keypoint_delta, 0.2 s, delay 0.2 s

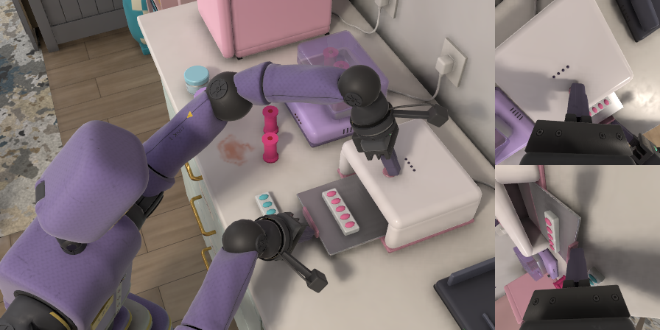R 56 832 542, 55 67 49, -48 74 -47, 0. L 205 755 619, 39 91 -15, -36 0 -93, 0. Camera 859, -4 76 64, 100 5 0

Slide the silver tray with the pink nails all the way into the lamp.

R542510514514477508516480510 L502509500495501497498501505
